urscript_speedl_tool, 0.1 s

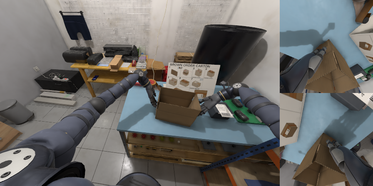R 352 456 417, -96 15 24, 12 98 -16, 29, tips 56 104 74, 27 144 95, 4 151 105, -18 141 102, -40 122 85. L 162 458 471, 95 16 -27, 18 -98 7, 27, tips 56 -104 74, 26 -140 101, 4 -151 105, -18 -144 98, -40 -122 85. Base. Head 17 43. Camera 1401, 0 68 73, 100 0 0

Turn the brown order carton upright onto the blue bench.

speedl(in_tool([0.000, 0.008, -0.046, 0.00, 0.00, 0.00]), a=5) # right
rq_move(196) # right
set_thumb([0.000, 0.000, 0.000]) # right
set_index([0.003, -0.013, 0.021]) # right
set_middle([0.000, 0.000, 0.000]) # right
set_ring([0.004, 0.009, -0.015]) # right
set_little([0.000, 0.000, 0.000]) # right
speedl(in_tool([-0.001, -0.004, -0.049, 0.00, 0.00, 0.00]), a=5) # left
rq_move(204) # left
set_thumb([0.000, 0.000, 0.000]) # left
set_index([0.003, -0.018, -0.014]) # left
set_middle([0.000, 0.011, 0.012]) # left
set_ring([0.000, 0.000, 0.000]) # left
set_little([0.000, 0.000, 0.000]) # left
set_base([0.000, 0.000, 0.00])
set_head([0.00, 0.00])
